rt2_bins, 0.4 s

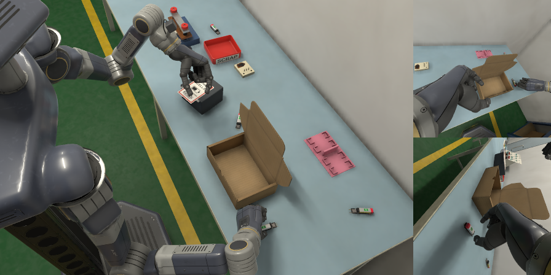R 476 -335 53, 61 -7 -79, 12 99 0, 22, tips 15 21 124, 15 73 125, 6 43 75, -10 40 66, -21 39 60. L 450 31 277, -19 -71 -67, -97 6 21, 22, tips 15 -21 124, 15 -72 125, 6 -44 74, -10 -40 66, -22 -39 60. Base. Camera 186 -608 1032, 23 52 -82, 91 -42 -1

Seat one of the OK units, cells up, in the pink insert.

0 130 128 117 127 128 129 197 128 128 128 128 128 128 128 128 128 128 128 128 128 128 128 128 128 128 128 128 128 195 128 128 128 128 128 128 128 128 128 128 128 128 128 128 128 128 128 128
